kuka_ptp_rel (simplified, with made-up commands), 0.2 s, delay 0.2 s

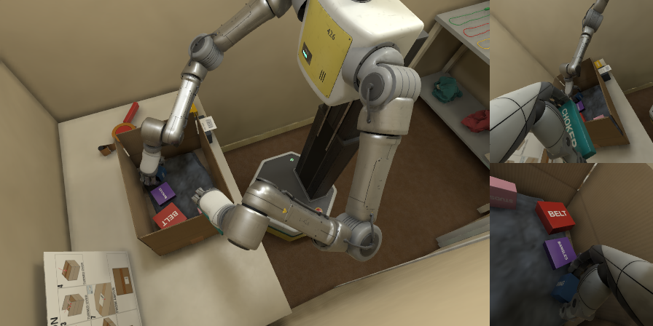R joints 54 18 -72 60 51 -47 7, 712 -42 856, -6 -23 -97, 64 73 -22, 63, tips 12 11 134, 25 91 136, 6 90 135, -12 91 131. L joints 19 44 2 120 81 -93 -28, 547 301 1134, 4 -8 -100, -38 92 -9, 104, tips 9 12 131, 25 -110 135, 7 -108 136, -11 -108 132. Torso joints 913. Base. Camera 584 572 1886, -19 -45 -87, -94 35 2

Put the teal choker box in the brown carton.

R: PTP_REL {A1 -0.43, A2 4.71, A3 1.72, A4 7.74, A5 0.07, A6 1.03, A7 0.82}
R: GRIP(63.3)
L: PTP_REL {A1 -0.08, A2 -0.06, A3 -0.06, A4 -0.04, A5 -0.10, A6 0.07, A7 -0.10}
L: GRIP(89.7)
SET_torso({t1 1.1})
